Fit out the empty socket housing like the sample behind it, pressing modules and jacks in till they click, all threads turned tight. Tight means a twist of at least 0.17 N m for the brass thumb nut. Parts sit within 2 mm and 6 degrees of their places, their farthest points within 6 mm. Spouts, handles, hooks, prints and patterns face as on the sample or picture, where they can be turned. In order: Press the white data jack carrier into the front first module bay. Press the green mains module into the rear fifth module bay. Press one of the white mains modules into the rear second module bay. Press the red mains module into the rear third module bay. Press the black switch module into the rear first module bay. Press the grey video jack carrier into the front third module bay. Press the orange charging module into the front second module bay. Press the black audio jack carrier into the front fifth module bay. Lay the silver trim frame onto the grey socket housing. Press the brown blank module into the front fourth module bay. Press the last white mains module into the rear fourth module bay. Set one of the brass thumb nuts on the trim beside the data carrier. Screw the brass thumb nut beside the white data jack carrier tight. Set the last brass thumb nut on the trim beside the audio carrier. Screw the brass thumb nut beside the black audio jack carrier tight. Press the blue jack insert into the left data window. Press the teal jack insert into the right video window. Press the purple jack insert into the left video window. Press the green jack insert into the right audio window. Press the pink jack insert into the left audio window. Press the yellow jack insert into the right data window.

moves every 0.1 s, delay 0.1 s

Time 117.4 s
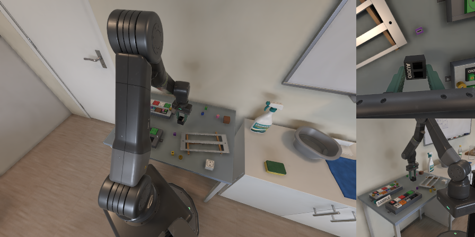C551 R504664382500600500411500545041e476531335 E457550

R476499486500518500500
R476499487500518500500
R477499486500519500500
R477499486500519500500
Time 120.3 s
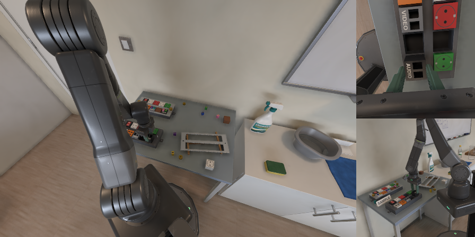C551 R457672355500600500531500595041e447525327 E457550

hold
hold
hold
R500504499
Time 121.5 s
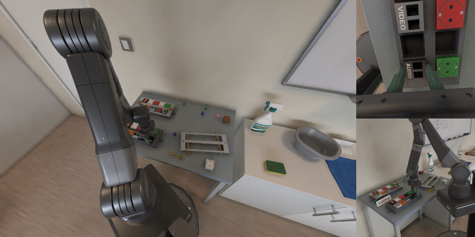C550 R457679355500600500531500595041e445531335 E457550

hold
hold
R500505499
R500499499
R499497499
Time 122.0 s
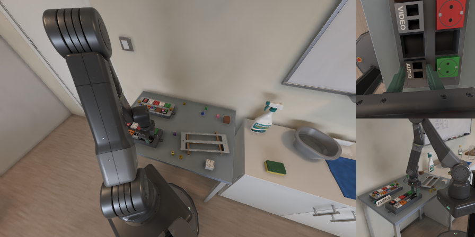C551 R457678355500600500531500595041e445530334 E457550

hold
hold
R499498499500500500511
R499499499
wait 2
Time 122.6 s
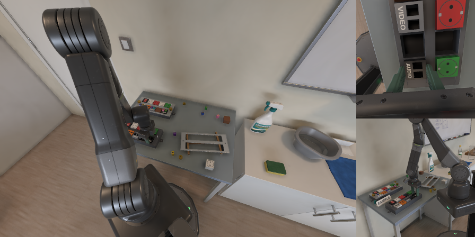C551 R457678355500600500531500595041e445530334 E457550

hold
hold
hold
hold
R502494499
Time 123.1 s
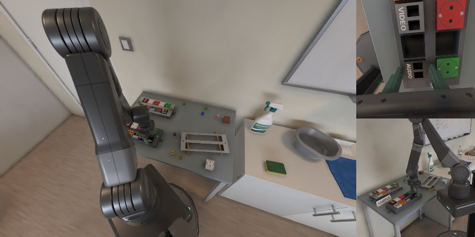C551 R457678355500600500531500595052e445530334 E457550

R505488499500499500500
R513485499500498500500
R523485499500498500500
R535491498500497500500
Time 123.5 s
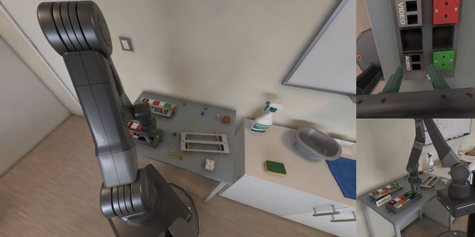C551 R461673355500600500529500596052e448527330 E457550

R544497498500496500480
R549500498500497500500
R550500498500497499500
R551500497500496499500
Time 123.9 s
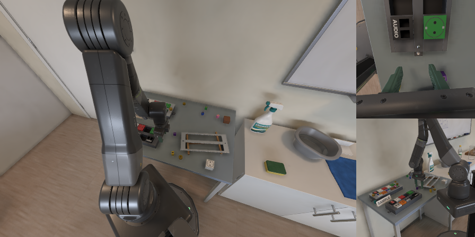C551 R480672354499600500525500597052e461526329 E457550

R551500497500496499500
R551500498500497499500
R551499498500497499500
R551499498500496499500
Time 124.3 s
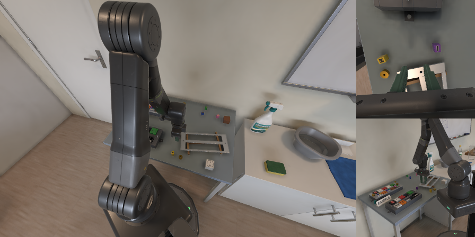C551 R502672354500600500519500598032e476527329 E457550

R551500498500496499500
R551501498500497499500
R551501498500497500500
R550505498500497500500
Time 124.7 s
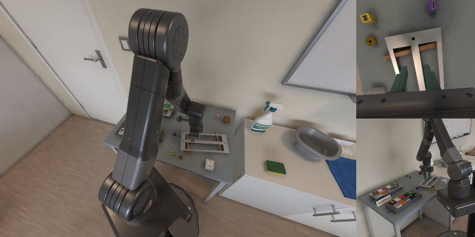C551 R525672353500600500514500599032e490530328 E457550

R549510498500497499500
R545515498500496499500
R538516499500496499500
R527513499
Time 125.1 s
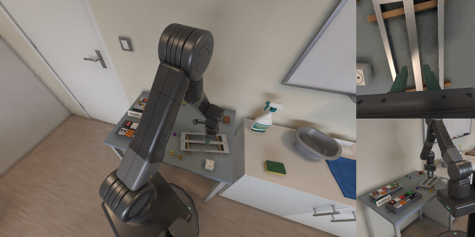C551 R547678353500600500508500600032e507539329 E457550

R516508499500498499500
R507503500
hold
hold
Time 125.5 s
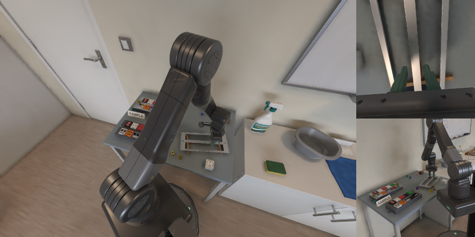C551 R552680352500600500506500600032e511542330 E457550

hold
hold
R498503500
R498507500
R498508499
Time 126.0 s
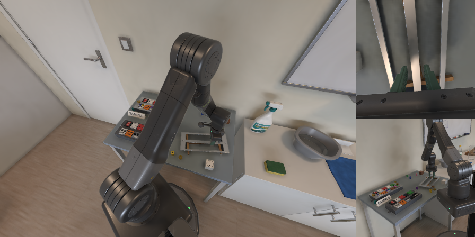C551 R552682353500600500506500600032e511543331 E457550

R499507499
hold
hold
hold
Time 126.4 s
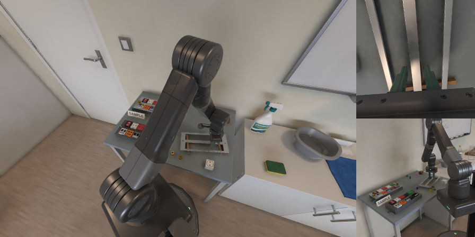C551 R551684352500600500506500600032e512544332 E457550

R499500500500500500476
hold
hold
hold
hold
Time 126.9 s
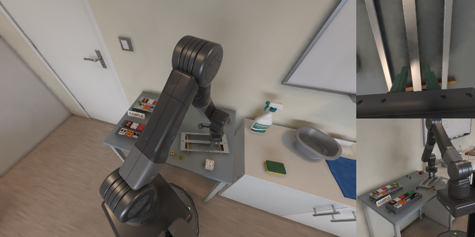C551 R551684352500600500506500600026e512544332 E457550

hold
hold
hold
R494494500500501500500
R487486501500502500500
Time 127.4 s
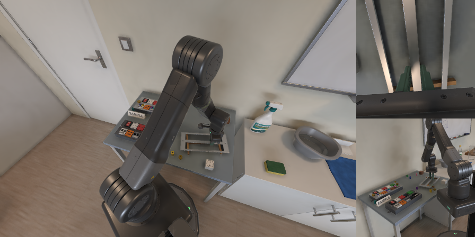C551 R551684352500600500506500600018e512544332 E457550

R476476503500502500500
R465470505500502500500
R456474505500503501500
R451482505500503501500
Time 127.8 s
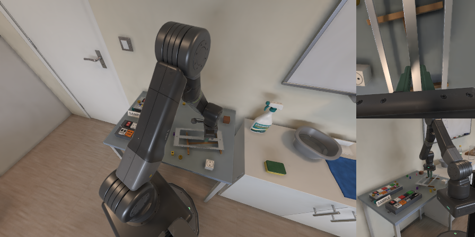C551 R540674354501600500510500600018e503536329 E457550

R450491506500503501500
R449497507500503501500
R449499507500503501500
R449499506500503500500
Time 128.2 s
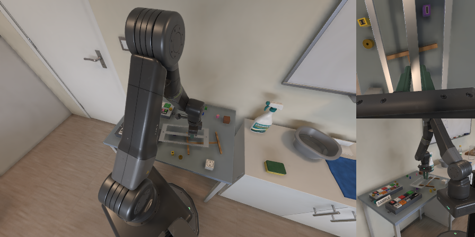C551 R518671357500600500515500599018e488530328 E457550

R449499506501503500500
R449500506501503501500
R450500506500503501500
R450499506500503501500
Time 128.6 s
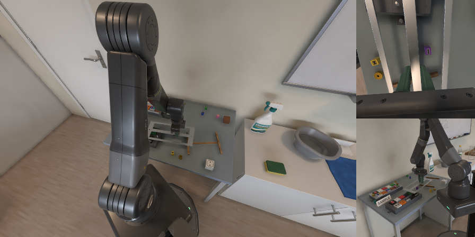C551 R496671360501600500520500598018e475528330 E457550

R449499506500503501500
R449499506500503501500
R449499506500503501500
R450499506501503501500
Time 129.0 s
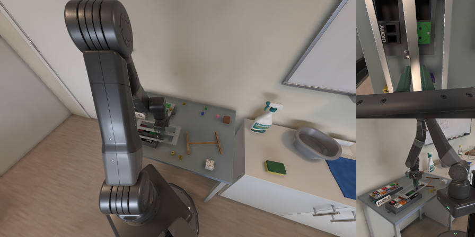C551 R474671362501600500524500597018e460527330 E457550

R451499506501503501500
R453499506500502501500
R461501505500502501500
R472503504500503501500
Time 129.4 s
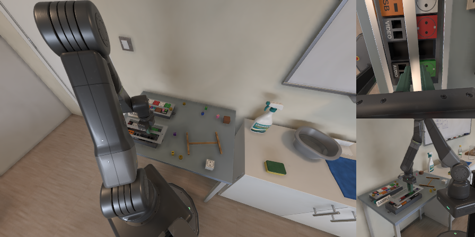C551 R454671365501600500528500596018e447527329 E457550

R484505502
R493506500
R498504500
hold
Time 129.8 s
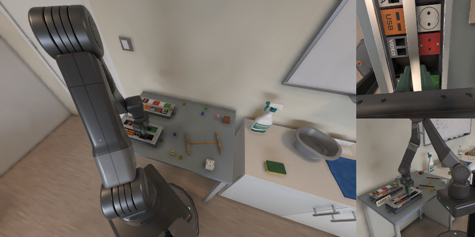C551 R448674366500600500530500595018e442529331 E457550

hold
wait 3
R500501499
R500503499
R500505499
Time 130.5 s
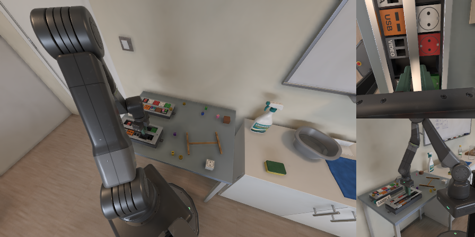C551 R448674366500600500530500595018e442530332 E457550

R500505499
R500504499
R500504498
R500504499
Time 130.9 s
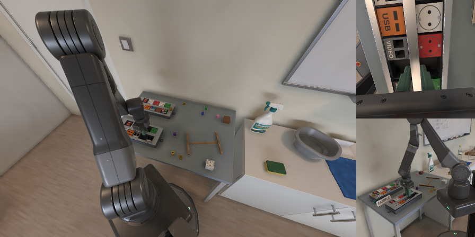C551 R448677366500600500530500595018e441531334 E457550

R500505499
R500504499
hold
hold
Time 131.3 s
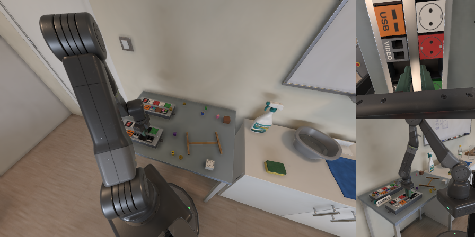C551 R448679366500600500530500595018e440533336 E457550

R500500499500500500511
hold
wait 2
R500499499
hold
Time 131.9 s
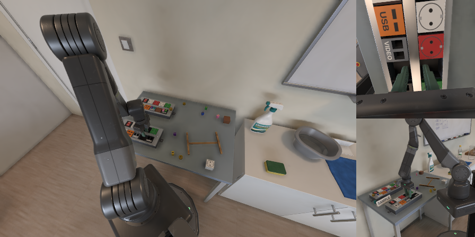C551 R448679366500600500530500595029e440533336 E457550

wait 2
R501494499
R504488500
R513483502
R523483504500499500500
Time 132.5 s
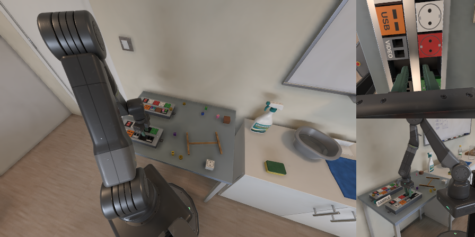C551 R449677366500600500530500595029e442531334 E457550

R534489507
R543496509500499500527
R549499511
R551500511501499499500
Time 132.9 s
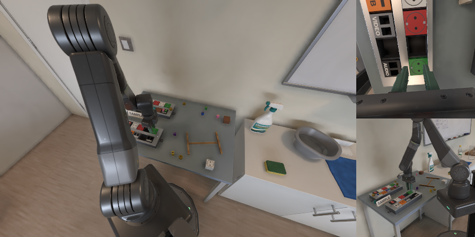C551 R465672370500600500529500596029e455529334 E457550

R551500511501499499500
R550500510500499500500
R550499511500499500500
R550499511500499499500
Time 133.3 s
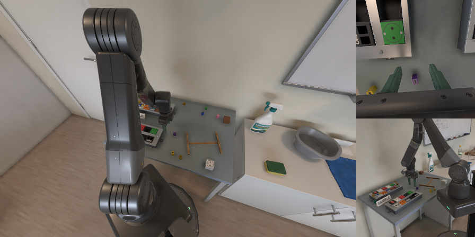C551 R485672374499600500528500596056e466531336 E457550

R550499511500499499500
R550499511
R550500510500499499500
R550500510
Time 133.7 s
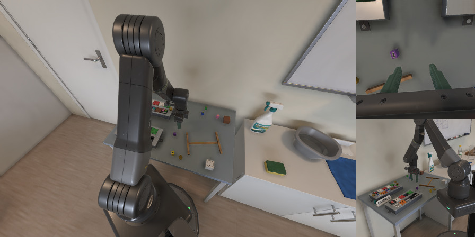C551 R507672380499600500527500596056e479535339 E457550

R550499511501499500500
R550499511501499500500
R550500511500499499500
R550500511500499499500
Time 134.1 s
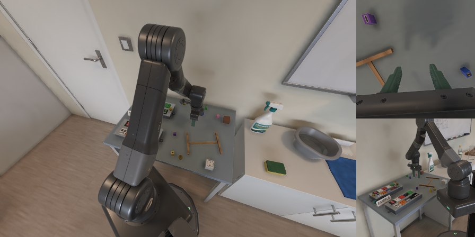C551 R529672385499600500525500597056e491540341 E457550

R550499511
R550499511500499500500
R549499511
R549500511500499499500
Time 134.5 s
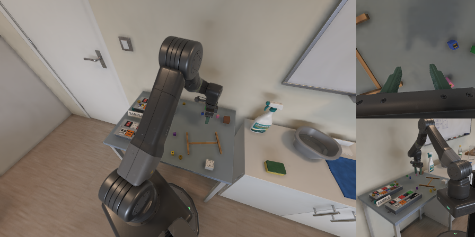C551 R551672390499600500523500597056e503549343 E457550

R550499511500498499500
R549500511
R544504510
R537508508501499499500
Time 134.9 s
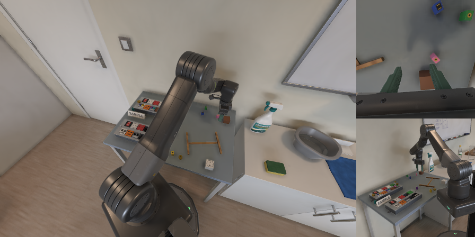C551 R573672395500600500521500598056e515560345 E457550

R526509505
R516508503
R507504502500500500500
hold
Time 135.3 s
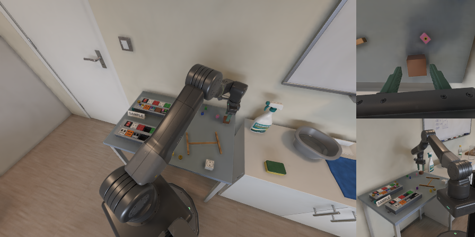C551 R585676397500600500521500598056e522571347 E457550

hold
hold
hold
R499503499
R498506499
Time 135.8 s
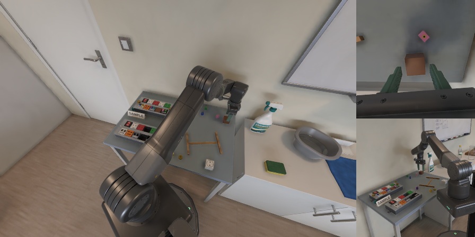C551 R586676398500600500521500598056e522572347 E457550

R498507499
R499505500
hold
hold
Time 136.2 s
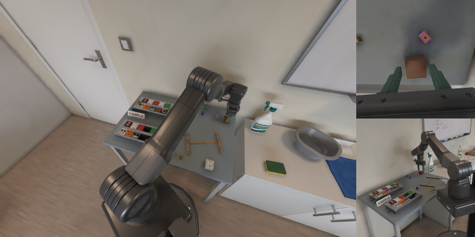C551 R585679398500600500521500598056e523573347 E457550

hold
R499500500500500500474
hold
hold
R499499499
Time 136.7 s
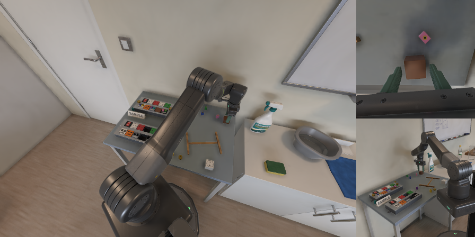C551 R585679398500600500521500598054e523573348 E457550

hold
hold
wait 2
R494493498
R487486496500501500500
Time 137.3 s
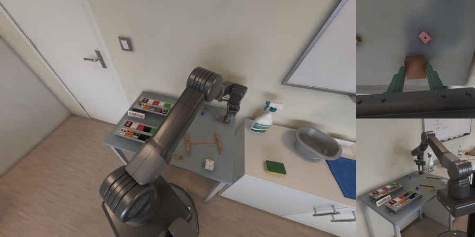C551 R585679398500600500521500598041e522572347 E457550

R476474493
R466467490
R457468488500501500500
R452476486
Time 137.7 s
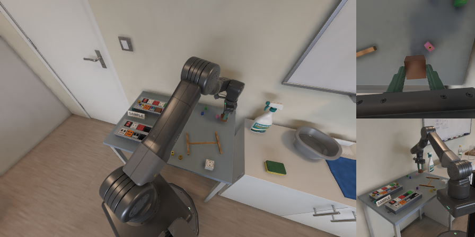C551 R576670395500600500521500598041e516560344 E457550

R450487486500501500500
R450495486
R450499486499501500500
R450499485
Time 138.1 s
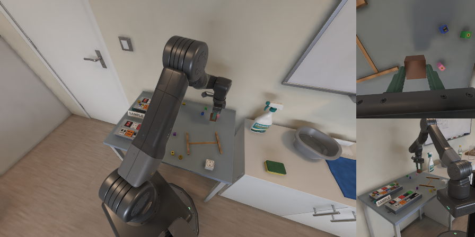C551 R552663388501600501523499597041e500543338 E457550

R450499485500501501500
R450499486
R450499486500501500500
R450499486
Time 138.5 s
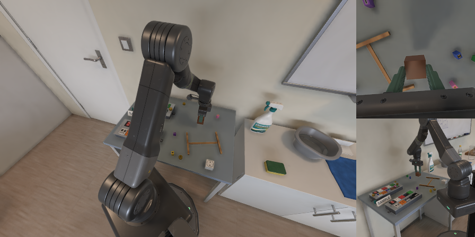C551 R533663383500600500524500597041e492536336 E457550

R451499486500501500500
R451500485
R450500485500501501500
R450499486
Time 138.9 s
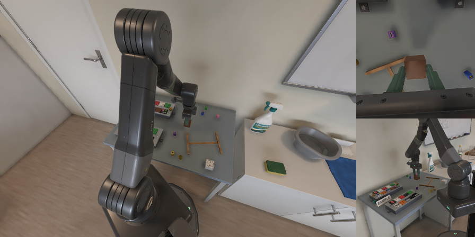C551 R512663377501600500526499597041e480530332 E457550

R451499486500501501500
R451499485500501500500
R450499485500501500500
R450499485
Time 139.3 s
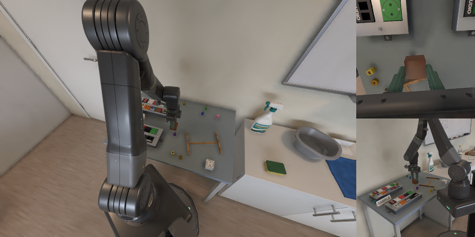C551 R488663370501600500527499596041e465525327 E457550

R451499486500501501500
R451500486
R450500486500501501500
R451500485
